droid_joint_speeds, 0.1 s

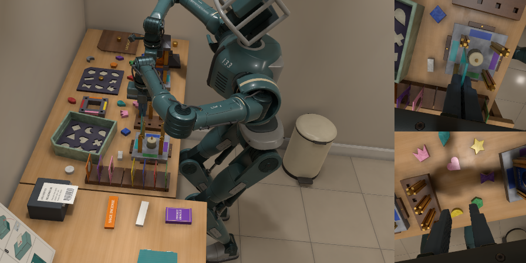R joints 110 52 -103 124 -78 86 80, 365 -188 194, 0 0 -100, -17 -99 0, 26. L joints 99 29 -93 107 98 -89 -23, 412 77 190, 0 0 -100, -98 18 0, 2. Torso joints 340. Base. Camera 509 1291 1223, -19 -72 -67, -98 15 12

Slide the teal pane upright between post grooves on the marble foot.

[0.00, 0.00, 0.00, 0.00, 0.00, 0.00, 0.00, 0.76, -0.12, 0.01, -0.07, 0.05, -0.14, 0.10, 0.04, 1.00, 0.000, 0.000, 0.000, 0.00]
